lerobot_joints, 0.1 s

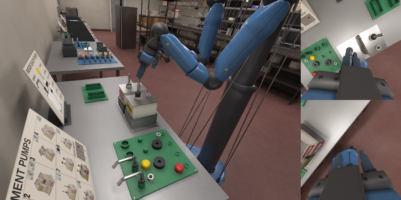R joints 23 -8 128 0 -111 -3, 373 -340 224, 15 -6 -99, -35 -94 1, 54. L joints -21 14 115 0 -109 0, 519 43 299, 32 -13 -94, -37 -93 0, 11. Torso joints 845. Base. Camera 591 757 589, -17 -84 -52, -99 14 9
{"right_j1.pos": 23.1, "right_j2.pos": -7.6, "right_j3.pos": 127.8, "right_j4.pos": 0.1, "right_j5.pos": -110.8, "right_j6.pos": -2.8, "right_grip.pos": 57, "left_j1.pos": -21.5, "left_j2.pos": 14.1, "left_j3.pos": 114.8, "left_j4.pos": 0.0, "left_j5.pos": -108.7, "left_j6.pos": -0.1, "left_grip.pos": 11, "t1.pos": 845.0, "forward.pos": 0.0, "left.pos": 0.0, "turn_left.pos": 0.0}

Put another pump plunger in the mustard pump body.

{"right_j1.pos": 23.2, "right_j2.pos": -7.6, "right_j3.pos": 127.8, "right_j4.pos": 0.1, "right_j5.pos": -110.8, "right_j6.pos": -2.8, "right_grip.pos": 57, "left_j1.pos": -21.5, "left_j2.pos": 13.7, "left_j3.pos": 114.3, "left_j4.pos": 0.0, "left_j5.pos": -107.9, "left_j6.pos": 0.0, "left_grip.pos": 0, "t1.pos": 845.0, "forward.pos": 0.1, "left.pos": 0.1, "turn_left.pos": 0.0}
